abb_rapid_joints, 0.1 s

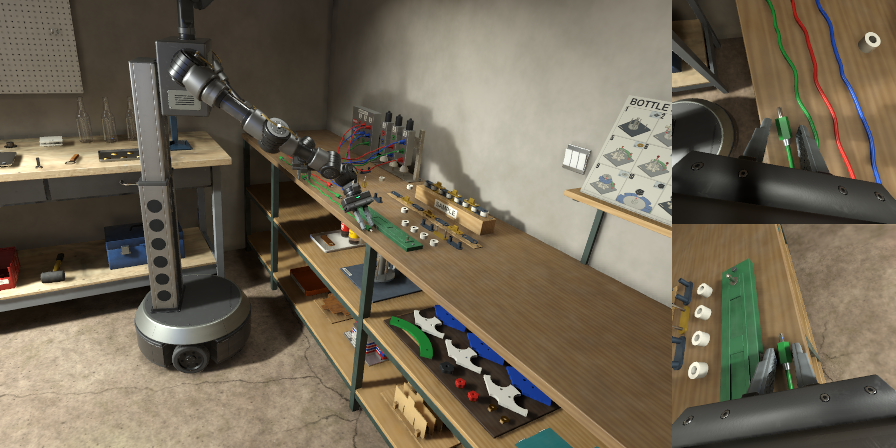R joints 53 22 -53 27 -15 -53 119, 712 -510 879, 33 -58 -75, -94 -27 -20, 24. L joints 38 -9 -55 55 4 -106 124, 544 66 876, 8 53 -85, 99 -15 0, 36. Torso joints 894. Base. Camera 266 -2005 1572, 19 89 -41, 98 -18 7
T_ROB_R: MoveAbsJ [53.2,21.6,-53.1,26.5,-15.3,-53.2,119.3], vmax, fine, tool0;
T_ROB_R: g_MoveTo 23.8;
T_ROB_L: MoveAbsJ [38.3,-9.0,-55.2,54.9,3.7,-106.4,124.2], vmax, fine, tool0;
T_ROB_L: g_MoveTo 35.7;
Set_torso [894.4];
Set_base [0.0,0.0,0.0];

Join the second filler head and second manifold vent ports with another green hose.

T_ROB_R: MoveAbsJ [53.3,21.3,-53.2,25.7,-15.0,-52.6,119.1], vmax, fine, tool0;
T_ROB_R: g_MoveTo 2.7;
T_ROB_L: MoveAbsJ [38.3,-9.0,-55.1,54.6,3.7,-106.3,124.2], vmax, fine, tool0;
